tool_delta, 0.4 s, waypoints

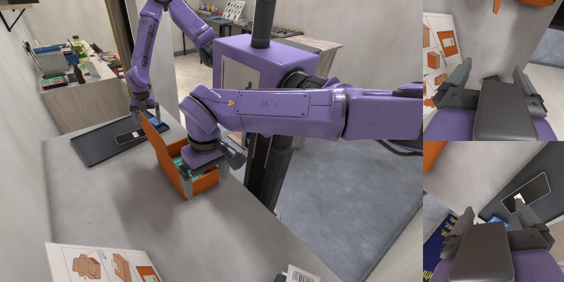R -298 545 826, 0 100 0, -99 0 -12, 94. L -13 412 344, 1 100 -1, 82 0 57, 94. Base. Camera 1465, 0 63 78, 100 0 0

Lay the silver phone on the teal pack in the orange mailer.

R482554517499499562500 L500500500 B500500500
